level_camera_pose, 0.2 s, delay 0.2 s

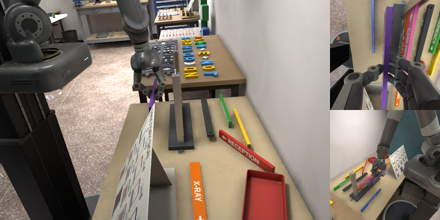R -88 428 932, 11 99 -1, 99 -11 -4, 6, tips 0 -15 174, 30 14 178, 0 14 177, -30 14 178. Base. Camera 623, -5 48 88, 100 9 0
R478607483511599499599489496006t500500500i500500500m500500500r500500500 B500500500

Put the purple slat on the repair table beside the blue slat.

R475633476511599499599489497000t500527486i500484493m500486494r500484493
